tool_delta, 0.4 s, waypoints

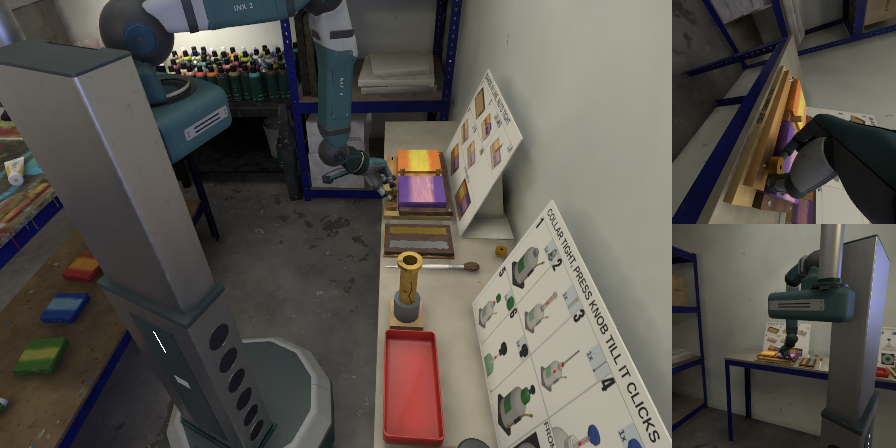R 114 680 950, 53 81 -25, 47 -3 88, 13, tips 14 27 124, 15 64 126, 7 45 63. Base. Camera 735, -4 64 77, 100 6 0

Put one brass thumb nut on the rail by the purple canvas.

R500500500500501500510t501495500i500508500m499500506 B501500500
